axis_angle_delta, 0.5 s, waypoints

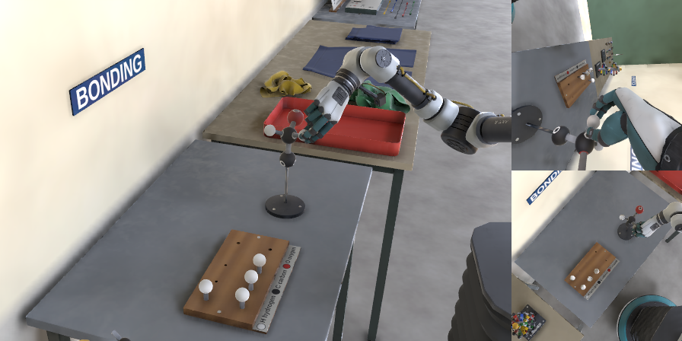R 538 -353 242, 67 5 -74, -8 100 -1, 23, tips 14 26 125, 25 64 126, 5 65 126, -10 43 56, -22 42 51. Base. Camera 431 910 823, 16 -86 -48, -98 -19 2

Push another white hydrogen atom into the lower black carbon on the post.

position: 0.0 -0.1 0.0; rotation: 0.78 0.11 0.62 0.8; gripper: 4.2; thumb: 0.1 -0.7 0.0; index: -0.1 1.1 0.0; middle: 0.1 1.0 -0.1; ring: 0.0 -0.3 0.8; little: 0.0 -0.3 0.6
base: 0.0 0.0 0.0
